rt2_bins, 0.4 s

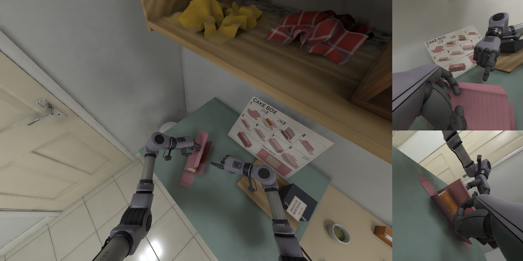R 463 -149 73, 43 25 -87, 18 92 35, 0, tips 32 78 94, 26 110 121, 5 40 64, -11 37 59, -27 36 55. L 516 11 112, -14 -38 -91, -45 85 -29, 10, tips 16 -28 109, 22 -63 109, 5 -44 74, -11 -40 66, -27 -38 60. Base. Head 0 57. Camera 230 0 786, 54 0 -84, 0 -100 0

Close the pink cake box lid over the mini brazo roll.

0 128 128 128 128 128 129 255 128 128 128 128 128 128 128 128 128 128 128 128 128 128 128 128 134 110 175 143 123 228 128 128 128 128 127 128 128 128 128 128 128 128 128 128 128 128 128 128 128 128
